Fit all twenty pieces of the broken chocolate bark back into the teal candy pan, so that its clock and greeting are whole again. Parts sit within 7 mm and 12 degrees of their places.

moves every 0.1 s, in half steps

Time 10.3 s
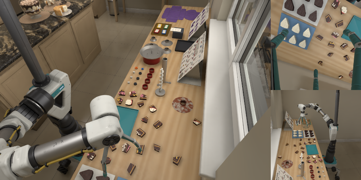C545 R474672330500600500540500592175t500404700i583548700m417548700e393613295

R498498502
R498494504
R498486504e502502496
R496472504e502496496
R496460504e500486498
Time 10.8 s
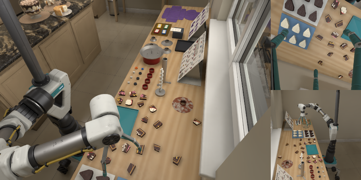C545 R474670331500600500540500592175t500404700i583548700m417548700e394612295

R496450504498500498500e500478500
R498442504e500470502
R498432504e500462506
R498438504e500462506
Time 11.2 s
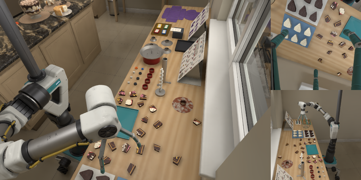C545 R474660331501600500540500592175t500404700i583548700m417548700e394607296

R498446502500500500500e500464504
R500452502e498462504
R500452502e498462504
R500452504e500464504
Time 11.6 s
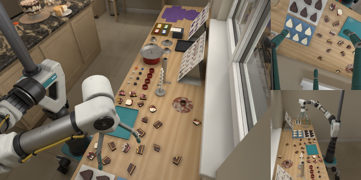C545 R474651330501600500540500592175t500404700i583548700m417548700e394599297

R500452504e500466502
R500452504e500464502
R498454502e500462500
R498446502e500458502
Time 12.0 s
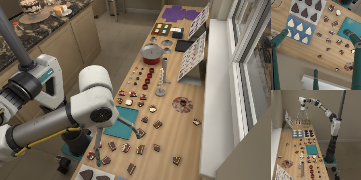C545 R474643331501600500540500592175t500404700i583548700m417548700e394593298

R500446502e500458502
R500448504e500460502
R500454504e500464500
R500456504e500464500
